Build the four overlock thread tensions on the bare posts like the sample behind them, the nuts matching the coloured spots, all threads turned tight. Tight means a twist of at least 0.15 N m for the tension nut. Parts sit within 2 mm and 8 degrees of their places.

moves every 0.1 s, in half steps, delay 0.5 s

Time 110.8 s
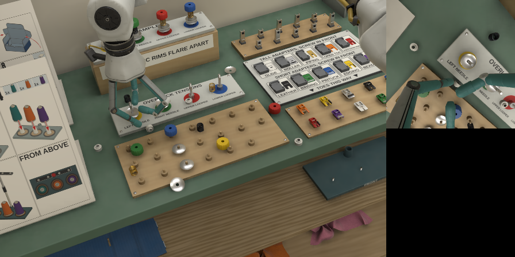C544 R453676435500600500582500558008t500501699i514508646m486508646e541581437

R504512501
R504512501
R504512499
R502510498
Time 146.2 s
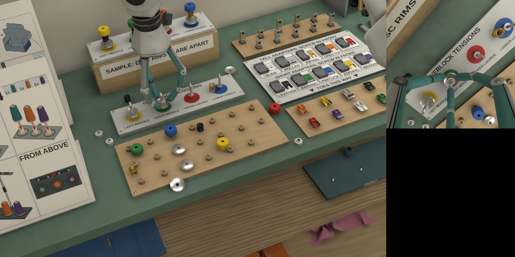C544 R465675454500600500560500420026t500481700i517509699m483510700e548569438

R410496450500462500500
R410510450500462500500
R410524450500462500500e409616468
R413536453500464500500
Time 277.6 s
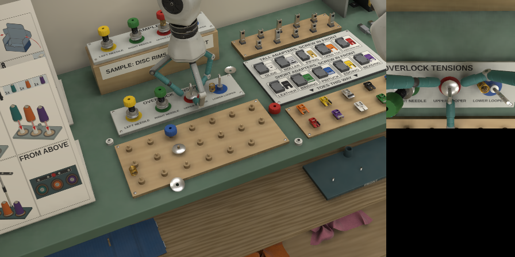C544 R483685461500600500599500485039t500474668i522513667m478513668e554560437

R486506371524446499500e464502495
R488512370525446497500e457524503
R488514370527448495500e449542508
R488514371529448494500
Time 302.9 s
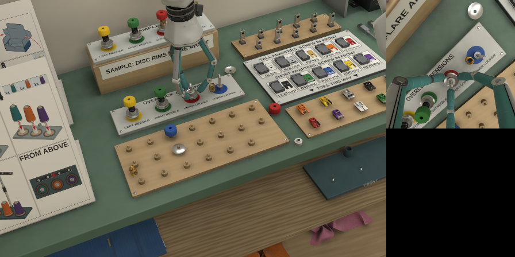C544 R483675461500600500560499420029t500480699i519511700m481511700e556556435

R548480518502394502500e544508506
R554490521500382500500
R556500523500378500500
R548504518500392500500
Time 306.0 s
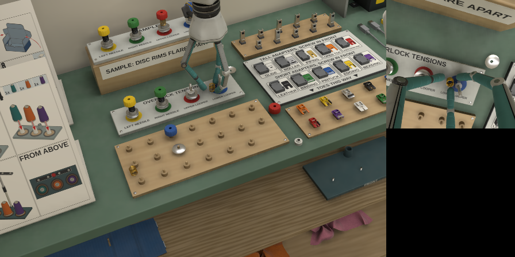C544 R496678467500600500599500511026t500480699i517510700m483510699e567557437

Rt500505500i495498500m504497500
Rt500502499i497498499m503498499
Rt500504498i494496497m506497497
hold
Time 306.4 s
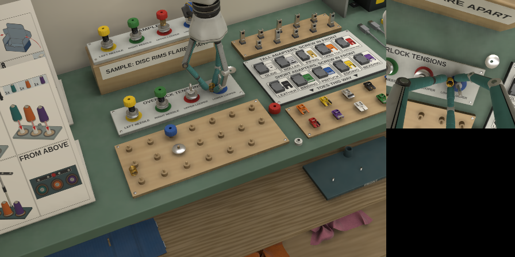C544 R496678467500600500599500511016t500486699i513507700m487507699e567557437

R500492498i495497498
R499484496
R487466490
R474452485
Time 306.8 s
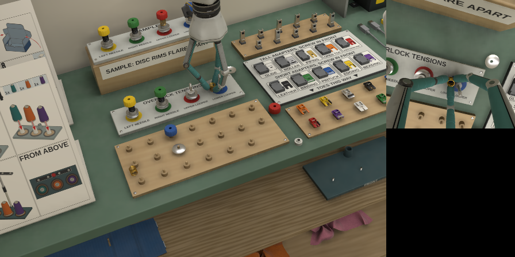C544 R496678467500600500599500511012t500488700i511506700m489506700e567557436

R457440476
R447440471
R445454471
R453472474
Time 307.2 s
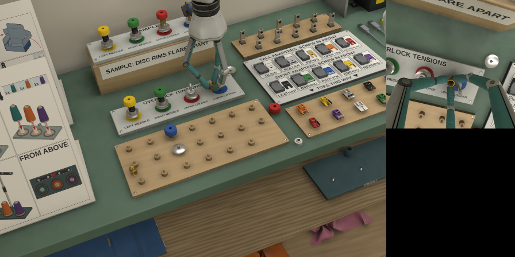C544 R495677467500600500599500511011t500488699i511506699m489506699e567557436

R470488484
hold
R499496496
hold
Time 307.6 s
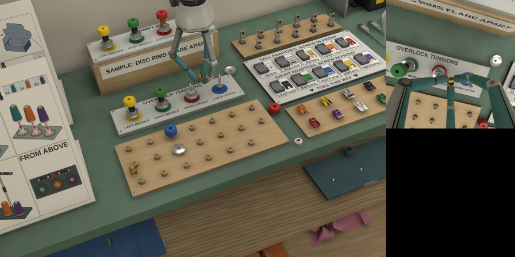C544 R488668463500600500599500511011t500488699i511506699m489506699e566555436

hold
hold
R500500498
R500504498
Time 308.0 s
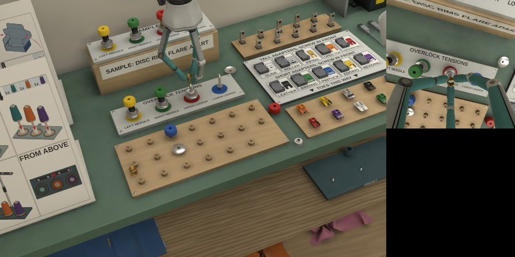C544 R483666461500600500599500511011t500488699i511506699m489506699e562556436

R500514498
R502522498
R502526496e489526507
R502524496
R502518498
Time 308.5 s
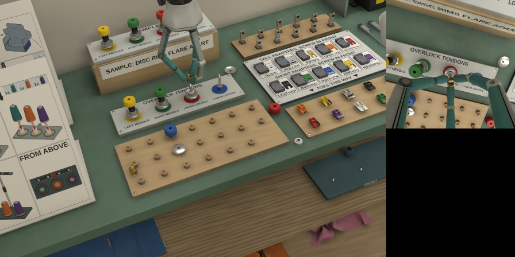C544 R483666461500600500599500511011t500488699i511506699m489506699e562556436

R502512498
R502508498
R502506498
hold
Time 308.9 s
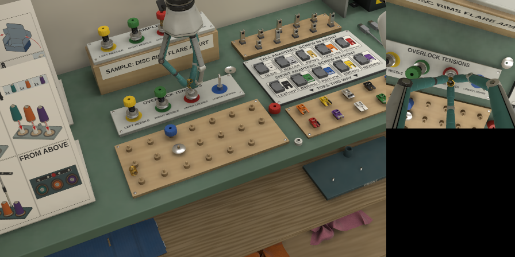C544 R483670461500600500599500511011t500488699i511506699m489506699e561557436

hold
hold
hold
Rt500502499i497498499m502499499
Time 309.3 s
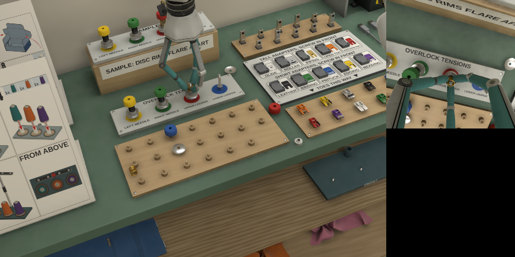C544 R483672461500600500599500511011t500488699i511506699m489506699e561559437

Rt500499500i500500501m500500501
Ri501501500m499500500
Rt500498500i501501500m499501500
Rt500498500i502501499m498501499
Rt500497500i503501500m498502500
Rt500497500i503502500m498501500
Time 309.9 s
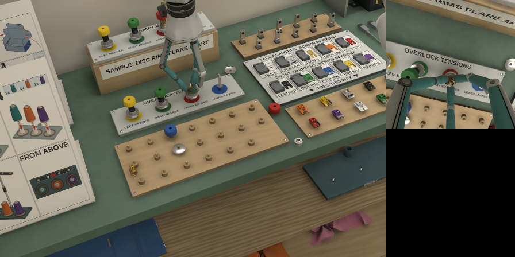C544 R483673461500600500599500511012t500488699i511506700m489507699e561559437

Ri502501500
R502494498m499500500
R502488496
R501470496
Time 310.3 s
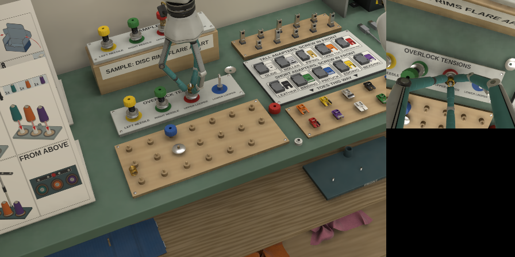C544 R483673461500600500599500511016t500486699i512507700m487507699e561559437

R501444494
R499436478
R494448449
R490472422
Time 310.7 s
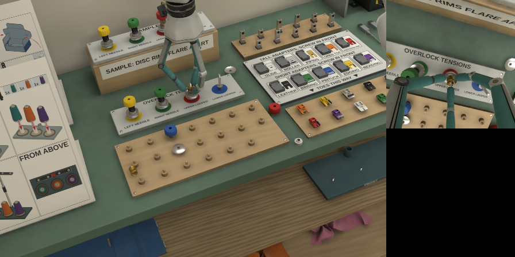C544 R483673461500600500599500511021t500483699i515509700m485508699e561559437

R488494406
R486508400
R486518400e481512504
R487526408e477522507
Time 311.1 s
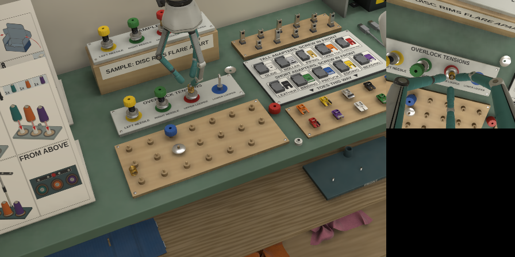C544 R482665459500600500599500511021t500483699i515509700m485508699e563556436

R490534422
R493530445
R498520468
hold
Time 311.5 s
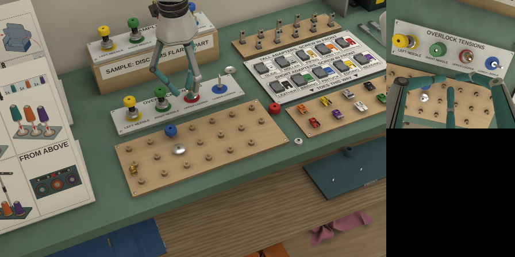C544 R480664443500600500599500511021t500483699i515509700m485508699e562553435

hold
hold
Rt500499500m499501500
Rt500488503i510506503m490506503
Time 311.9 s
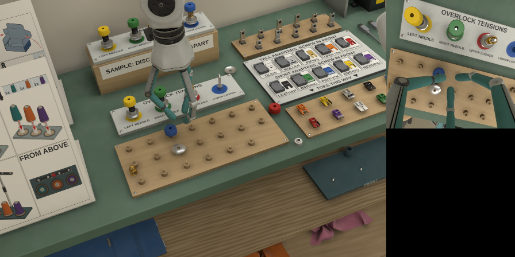C544 R478669431500600500599500511021t500483699i515509700m485508699e559556436

Rt500463506i532519506m468518506
Rt500446504i552530503m449530503
Rt500445497i554531496m446531496
Rt500460494i535520494m464521494
hold
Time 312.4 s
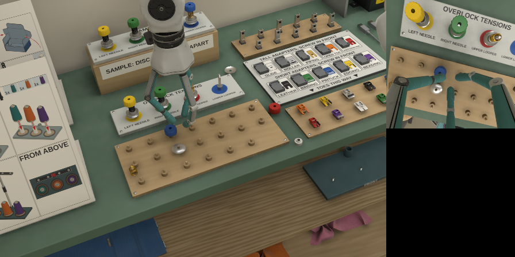C544 R478670430500600500599500511023t500482699i515509700m484509700e558556436

hold
hold
Rt500503500i498499500m502499500
Rt500508500i493496500m507496500
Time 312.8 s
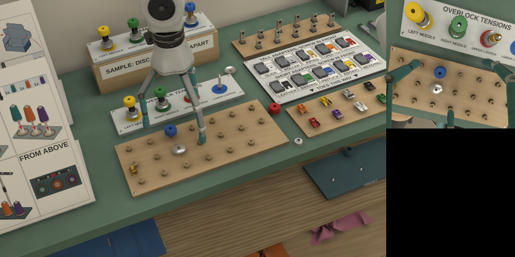C544 R478670430500600500599500511157t500417702i575543702m426543702e558556436

Rt500512500i491495500m510494500
Rt500511500i492495499m509495499
Rt500511500i492495499m509495499
R502498498t500511500i491495500m509494500
Rt500511500i490494500m510494500
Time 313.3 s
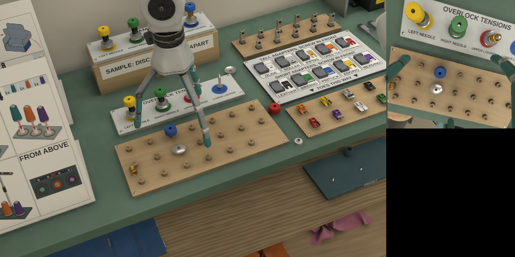C544 R478670430500600500599500511175t500407700i581547700m418547700e558556436

Rt500511500i490494500m511494500
Rt500511500i490495500m510494500
Rt500511500i490494500m510494500
Rt500511500i490494500m511494500
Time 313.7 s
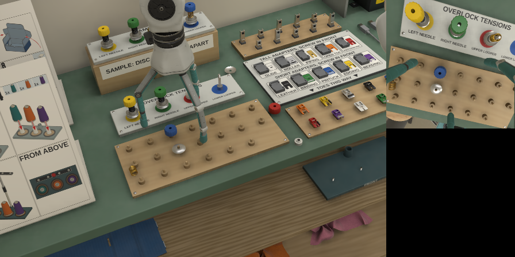C544 R478670430500600500599500511144t500423700i569539700m432540699e558556436

Rt500511500i490494500m510494500
Rt500511500i490494500m511494500
Rt500512497i490494500m510494497
Rt500512486i490494491m510494487
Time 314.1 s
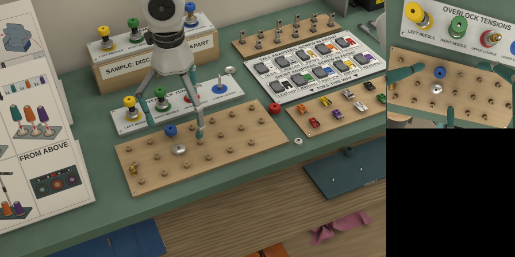C544 R478670431500600500599500511114t500438700i556532700m445532699e558556436

Rt500512476i489494481m510494477
Rt500512473i490494470m510494473
Rt500510483i491495478m508495482
Rt500501499i499500500m501500499
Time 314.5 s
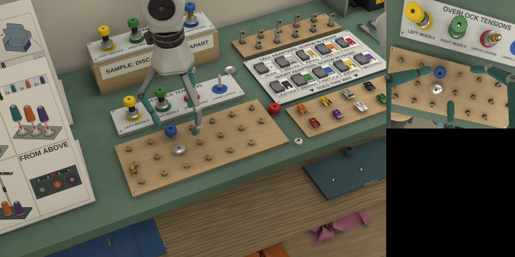C544 R478670430500600500599500511083t500453700i543524700m459524699e558556436

Rt500504498i498499499m504498497
Rt500501498i498499496m501499498
Ri499499493m501499497
Rt500499500i500500498m499500500
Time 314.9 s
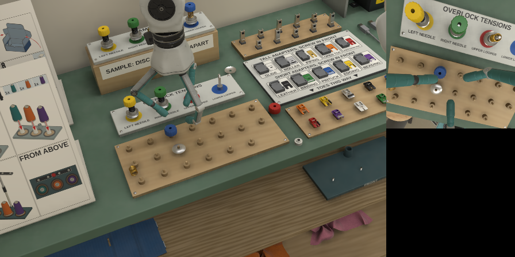C544 R478670430500600500599500511046t500471671i526515673m475515671e558556436

Ri499500500
R502498496
R502498496500498500500
R501500494
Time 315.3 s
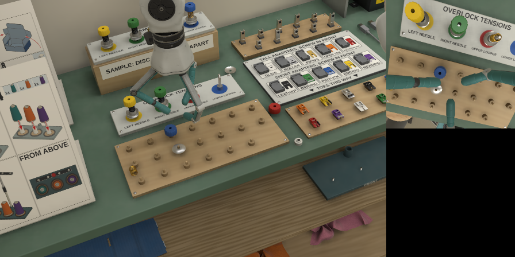C544 R478670430500600500599500511039t500474668i523513668m478513668e558556436

R501500494
R501500494
R501500492500498500500
R501500492
R501502492500496500500
R501502492
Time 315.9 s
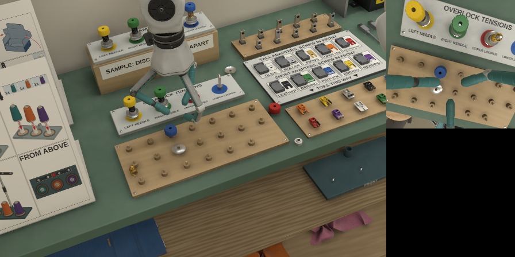C544 R478671430500600500599500512040t500474668i522513668m477513668e558557436

R501504490500496500500
R502504488
R502504486500496500500
R500504486502496500500
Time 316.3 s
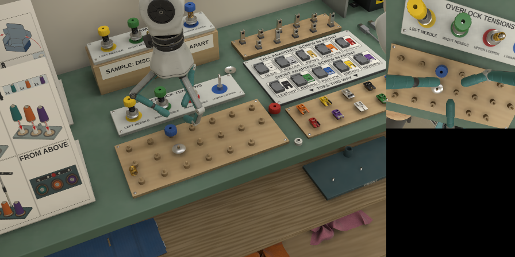C544 R478671429500600500599500513040t500474668i522513668m477513668e558557436

R500508484502494500500
R499514480500492500500
R499518478500492500500
R499522476500492500500
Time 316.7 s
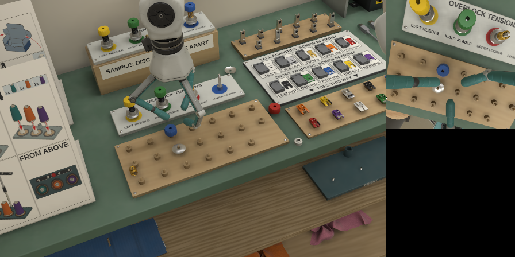C544 R478672428500600500599500515040t500474668i522513668m477513668e557558436

R499522476500492500500
R499524474500490500500
R499522476500490500500
R499520478500492502500
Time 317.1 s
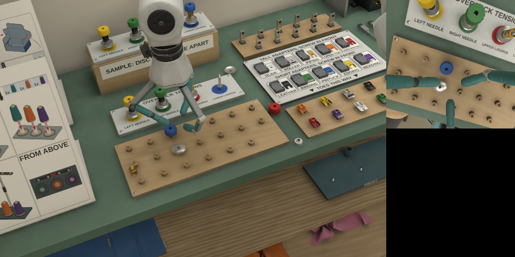C544 R477674425500600500598500519040t500474668i522513668m477513668e556559436

R498518482500494502500
R500518482500494500500
R502512486
R501506492
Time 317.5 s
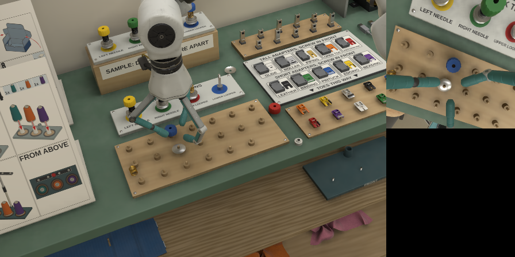C544 R477679421501600500597499524040t500474668i522513668m477513668e553561437

hold
hold
hold
R502498498
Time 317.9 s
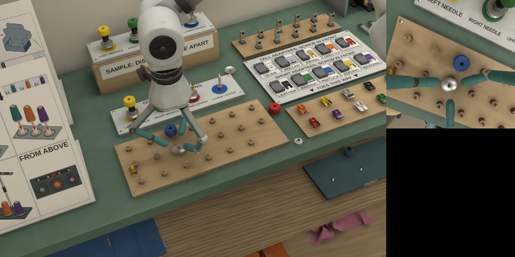C544 R476682418500600500596500528040t500474668i522513668m477513668e551564437

R502500498
R504504499
R504508499
R502510498
R502512496
R502512496
R502510498
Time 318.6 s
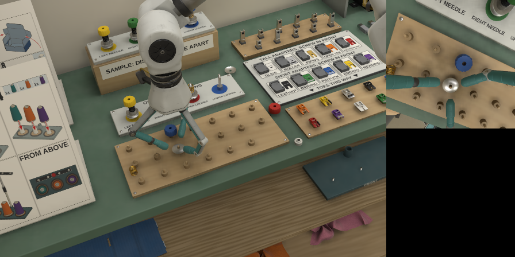C544 R476683418500600500596500528040t500474668i522513668m477513668e551565437

hold
hold
hold
Rt500503500i498498500m503499500
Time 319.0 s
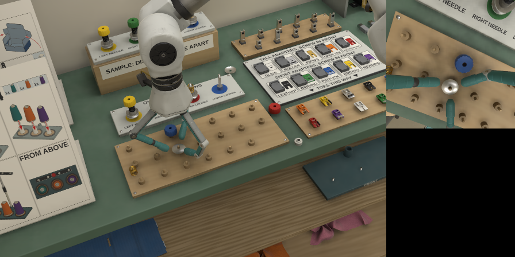C544 R476685418500600500596500528040t500474668i522513668m477513668e550566437

Rt500505500i496497500m505498500
Rt500505500i496497500m505498500
Rt500505500i495497500m504497500
Rt500505500i495498500m504497500
Rt500505500i495498500m504497500
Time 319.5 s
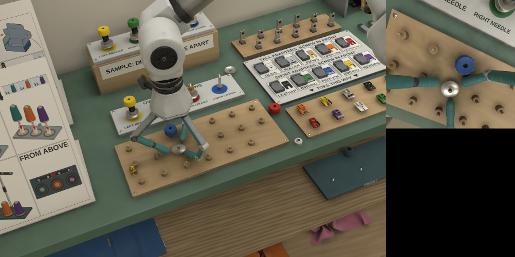C544 R476687418500600500596500528040t500474668i522513668m477513668e550566437

Rt500502499i498499499m502499499
Rt500503497i496497497m505497497
Rt500503497i496497497
hold
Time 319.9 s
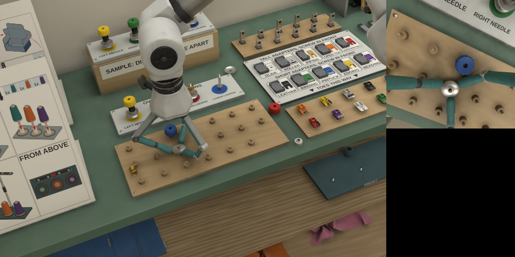C544 R476687418500600500596500528028t500480668i518510668m483510668e550566437

R502496496
R502478496
R504462502
R515454526500504502500
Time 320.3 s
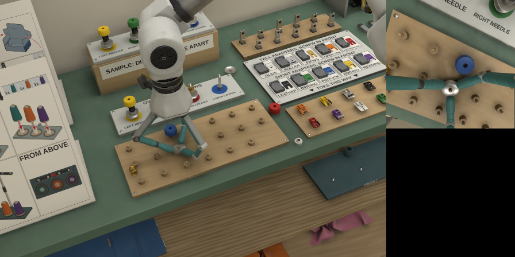C544 R476687418500600500596500528023t500483667i515509667m484509667e550566437

R530458552500508502500
R542468580500512500500
R548474595500514500500
R551480603500516500500e545476496
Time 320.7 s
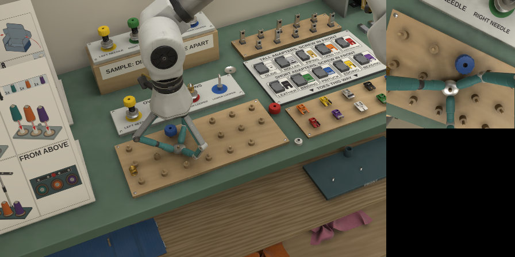C544 R476686418500600500596499528022t500483666i515508667m484509667e550566437

R553482607500516500500
R555484608500516500500
R555482606500516500500
R555482606502516500500
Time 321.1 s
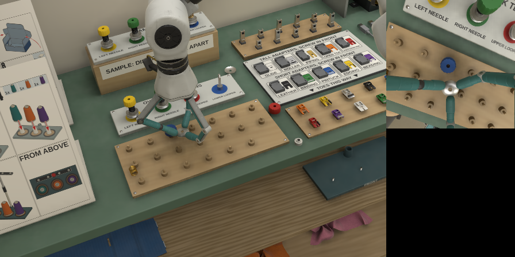C544 R480679425500600500597500525022t500483666i515508667m484509667e555559436

R555484604502516500500
R549490591502514500500
R539496573502512500500
R525498545
